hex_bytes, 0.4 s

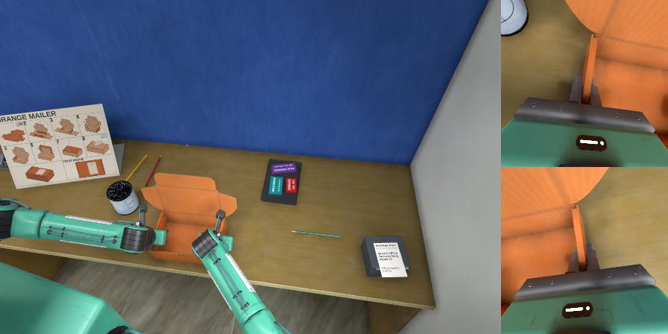R -142 1073 594, 9 83 54, 99 -1 -15, 10. L -364 1071 622, 8 83 55, 99 0 -15, 10. Base. Camera 1094, -3 76 65, 100 4 0

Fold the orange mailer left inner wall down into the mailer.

7F2801801800800800EB57F77FB814800800800EB7800800800
